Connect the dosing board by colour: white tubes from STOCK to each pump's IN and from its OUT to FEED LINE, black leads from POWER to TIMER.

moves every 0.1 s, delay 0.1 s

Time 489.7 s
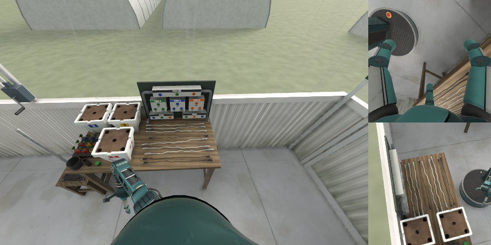C548 R423710298500600500490500599148t500416653i573542653m427542653e468638272

hold
R499500501501501501500t500506500i495497500m505497500
R496500504503502503500t500512500i490494500m510494500
R499500502505504506500i490494500m510494500
R505497498506505509500t500509500i491495500m509495500
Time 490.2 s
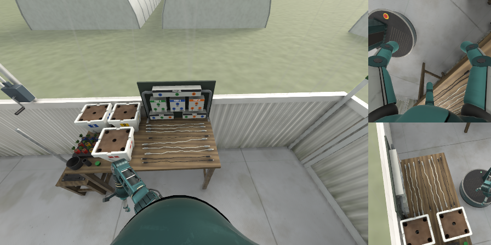C548 R422710300497600503492497600135t500424653i565538653m435538653e469639271

R514494491506505510500t500506500i491495500m509495500
R521492485505505510500t500505500i491495500m509495500
R527491479505505509500t500505500i491495500m509495500
R532490475504505509500t500507500i491495500m509495500
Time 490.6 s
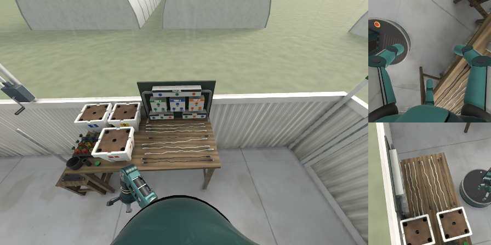C548 R428707295483598512501488599113t500433653i555532653m445532653e482646260

R535489473504504509500t500508500i490495500m509495500
R537488471504504509500t500508500i490494500m510494500
R535489473503503507500t500508500i490494500m510494500
R529491478502502505500t500508500i490494500m510494500
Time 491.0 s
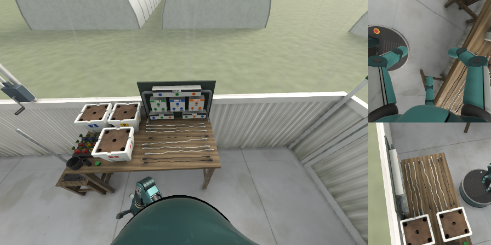C548 R444702283471594519510483598090t500442653i544525653m456526653e501649240

R518494486502502503500t500508500i490494500m510494500
R507498494501501501500t500508500i489494500m511494500
Rt500511500i489494500m511494500
Rt500512500i489493500m511494500
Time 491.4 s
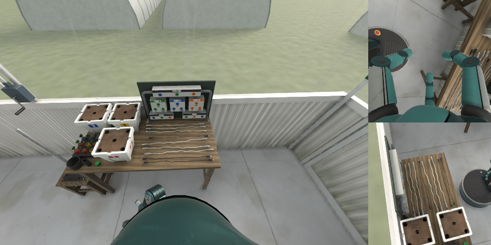C548 R450700278467592522512481597065t500452653i532519653m468519653e509648229

Rt500512500i489493500m511493500
Rt500513500i493496500m510494500
R500500500t500513499i494497499m506497499
Rt500513499i496498499m504498499 B504500502
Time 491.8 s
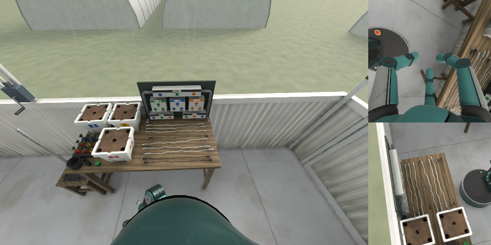C548 R450700278468592522512481597037t500467653i521512653m480512653e509648229

Rt500504498i493496497m507496497 B515500508
Rt500515494i478487488m522487488 B530500517
Rt500503501i500500501m500500501 B542501524
Rt500501502i505503503m494503503 B545501526
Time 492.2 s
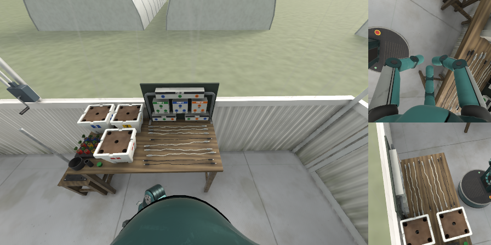C548 R450700279468592523512480597008t500481649i508505647m493504647e509648229

Rt500496503i506504504m493504504 B539501522
Rt500499501i505503502m494503502 B526500514
B511500505
B508500500
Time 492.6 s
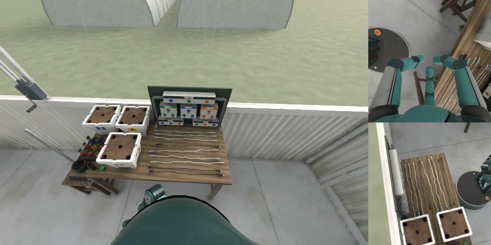C549 R450700276468592521512482598022t500479652i516509652m484509652e509647225

B518500499
B531500500
B542500500
B552500501
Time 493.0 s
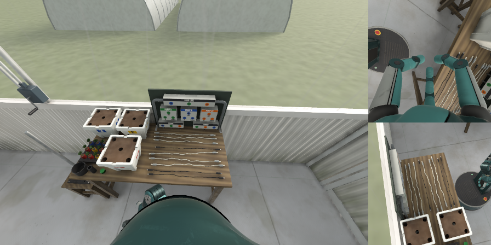C548 R450700280468592523512480597024t500479653i517510652m482510652e508648230

B559500501
B562500501
B563500500
B561500501
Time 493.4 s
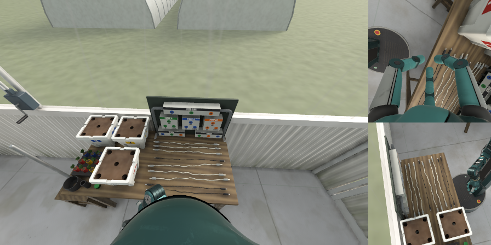C548 R450700278468592522512481597024t500479653i517510652m482510652e509648225

B557500501
B552500501
B544500500
B534500500
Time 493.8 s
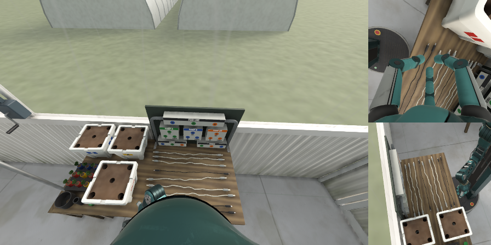C548 R450700277468592521512482598024t500479653i517510652m482510652e509648225

B522500500
B510500500
B509500500
B521500499
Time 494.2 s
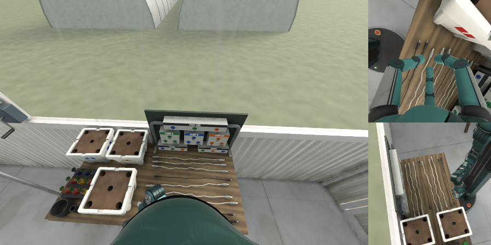C548 R450700278468592522512482598024t500479653i517510652m482510652e509648228

B536500497
B544500497
B544500497
B535500498
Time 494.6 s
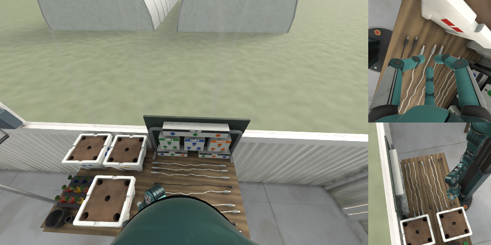C548 R450700278468592522512481597024t500479653i517510652m482510652e509648226

B520500498
hold
hold
hold
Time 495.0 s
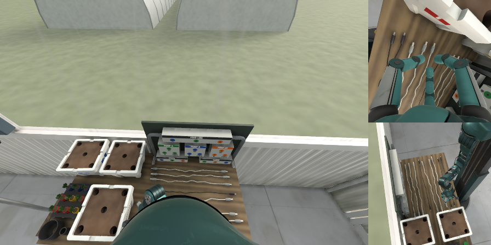C548 R450700278468592521512482598024t500479653i517510652m482510652e508648228

hold
hold
hold
hold
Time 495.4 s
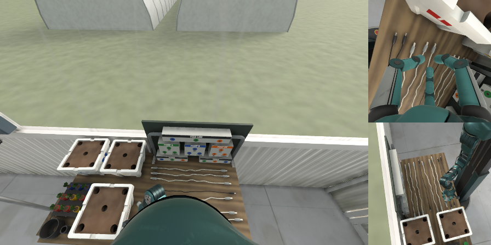C548 R450700278468592522512481597024t500479653i517510652m482510652e509648228

hold
hold
hold
R500503502
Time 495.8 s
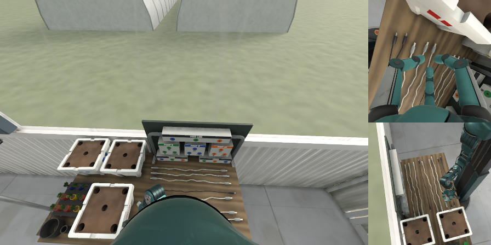C548 R450700279468592522512481597024t500479653i517510652m482510652e508648230

R500509502e500509500
R500517500e500518500
R500522499e500522500
R500526499e500521500
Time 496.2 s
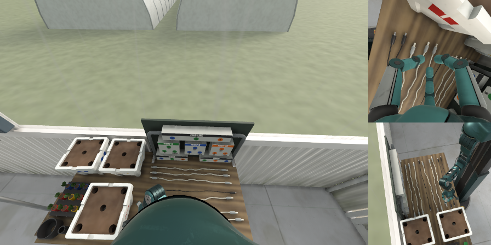C548 R450700278468592522512481597024t500479653i517510652m482510652e509646229

R500525500e500521500
R500521500e500521500
R500519500e500521500
R500519500e500521500
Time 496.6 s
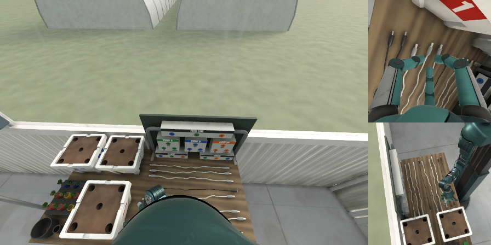C548 R450702278468592522512481597024t500479653i517510652m482510652e509646229

R500516500e500521500
R500509500e500515500
hold
hold
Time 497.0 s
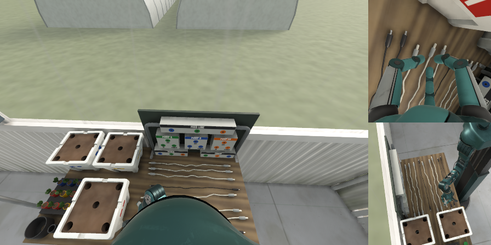C548 R450700278468592522512481597024t500479653i517510652m482510652e509647229

hold
hold
R500500502
R501501510501498503500
R502503520503497506500
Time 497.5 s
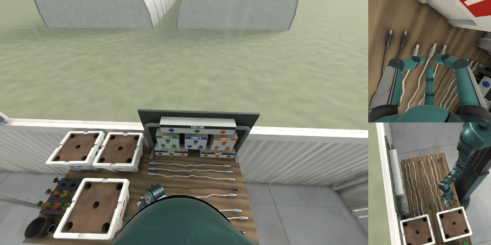C548 R450700279468592522512481597024t500479653i517510652m482510652e508648229

R503504531505495508500
R504504540507493510500
R505504544507493511500
R506504545507493511500
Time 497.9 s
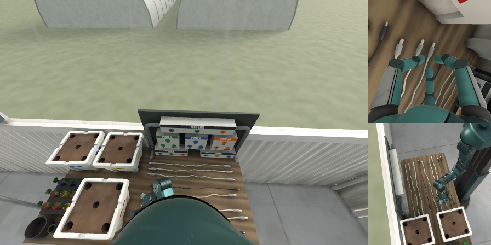C548 R451701291455586525507476597024t500479653i517510652m482510652e503649233

R506504544507492511500
R507504543507491511500
R507505542506491511500
R507507540505492510500
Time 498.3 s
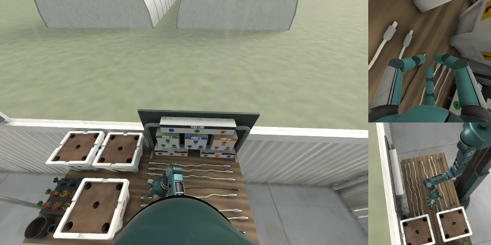C548 R453703311437573526501467594024t500479653i517510652m482510652e498649247

R507508536505493508500
R507509530504493506500
R505511521502494504500
R503512513500496503500
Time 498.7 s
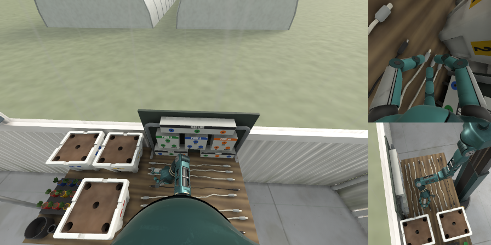C548 R456706327425562523495460592024t500479653i517510652m482510652e498646266

R501510506500498501500
R501507503500499500500
R500504500
R500501500500500499500
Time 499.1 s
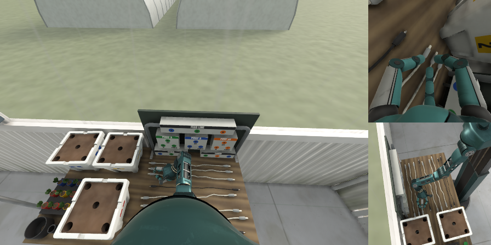C548 R456710330422560519492460591024t500479653i517510652m482510652e499643274

hold
hold
hold
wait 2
R493504502500498500500i501501500
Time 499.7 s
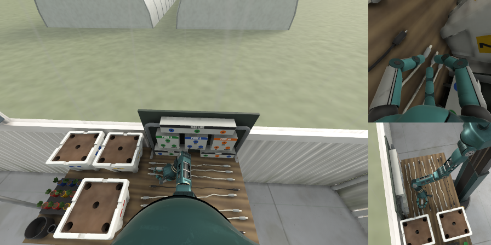C548 R456710331423560519491460591024t500479653i517510652m482510652e499643274

R486507503500496500500
R482508503500496500500
R483509503500496500500
R489510503
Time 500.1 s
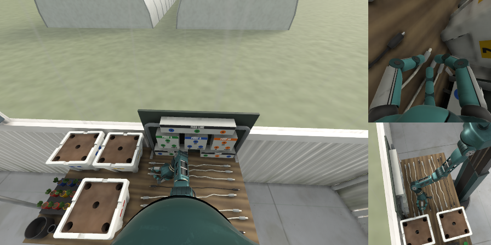C548 R451713331422560516488460591025t500479653i518511653m482510652e497641279

R495512501
R498510500
R500507500
R500506499t500499500m499501500
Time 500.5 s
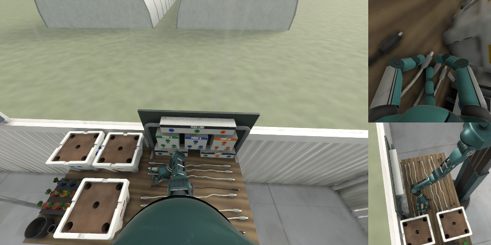C548 R448717332421560514486460590024t500480652i518511653m483510652e495638286

Rt500498501
Rt500497501
Rm497501501
Rt500496502
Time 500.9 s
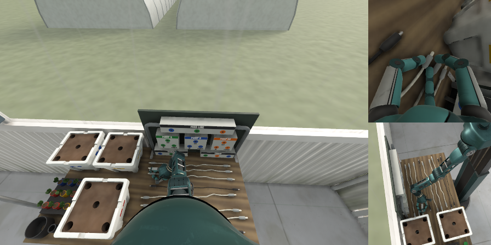C548 R448717333421560515485459590023t500481651i518511653m483510652e495638287

Rt500497501m516491495
Rt500514499m519489492
Rt500523494
Rm521488487
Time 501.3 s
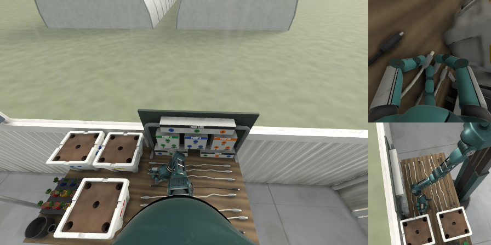C548 R448717333421560514485459590017t500483651i518511653m489506651e495638287

Rm523487485
Rm524486484
hold
hold
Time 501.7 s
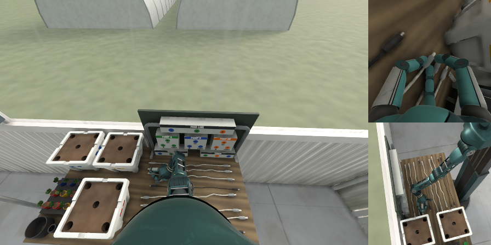C548 R448717332421560514485460590016t500486654i518511653m488507652e495638287

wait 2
R499500501
R500495502500501499500
R503486502499504500500
R508479500499507501500
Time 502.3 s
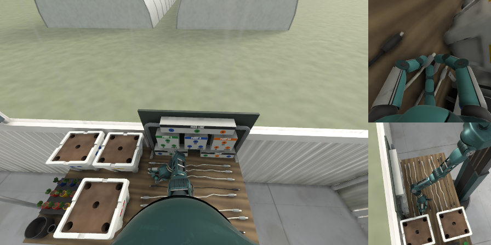C548 R448716332421560514486460590016t500485655i518511653m489506652e495639285

R514479499500512501500
R518481500499516502500
R519486501499517502500
R520490502499518501500
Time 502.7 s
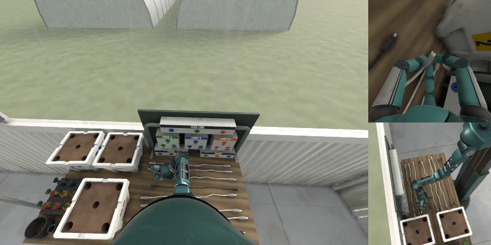C548 R454708333424560526502461592016t500485655i518511653m489506652e498645272

R520493502499518501500
R520493501500518501500
R521493500500518501500
R521494500500518501500
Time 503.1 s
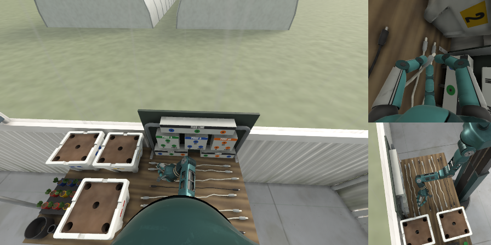C548 R463704334433559545527463589016t500485655i519511653m489506652e500648259

R520494500500518500500
R521494500500518499500
R521495500500518499500
R520495500500518499500
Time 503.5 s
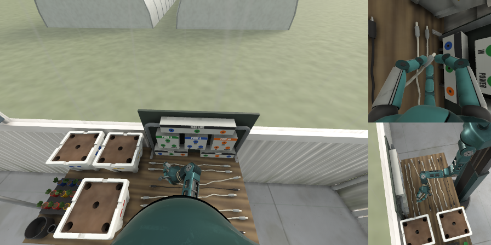C548 R472701335446559560548463580016t500485655i519511653m489506652e500649249

R520495499500518499500
R520495499500518499500
R519496500500518499500
R519497501500518498500
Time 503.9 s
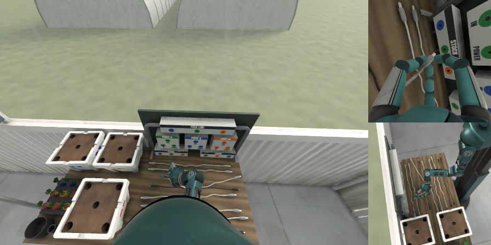C548 R483699335468560573569462561016t500485655i519511653m489506652e498649240

R519499502500518498500
R519500505500518499500
R516504509499516500500
R513508513499513499500
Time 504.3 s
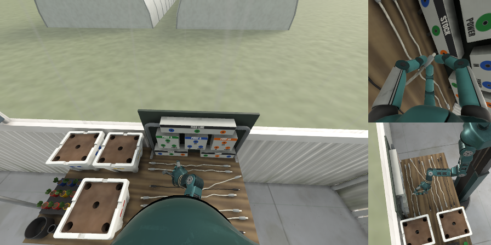C548 R492698336490561579583461540016t500485655i518511653m489506652e496649234

R509510514500508499500
R504508512
R501505507
R500501503500500500500
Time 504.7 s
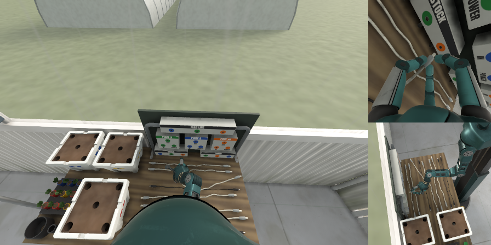C548 R496702341501562579587461530016t500485655i518511653m489506652e497649237

hold
R500500499
hold
hold
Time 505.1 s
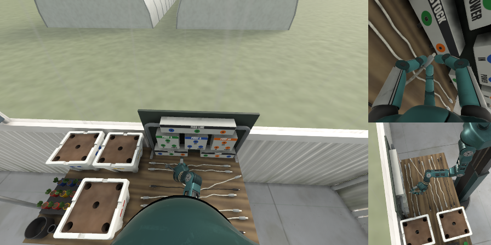C548 R496702342501562579587461529016t500485655i519511653m489506652e498649238

hold
R501499504501499500500
R502499509502498500500
R502499511502497500500
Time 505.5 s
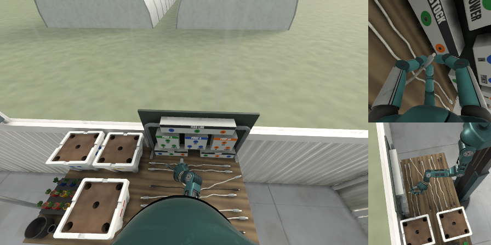C548 R497702344500561580587460530016t500485655i519511653m489506652e498649239

R502499510
R501500506500499500500
R500500502500499500500
hold
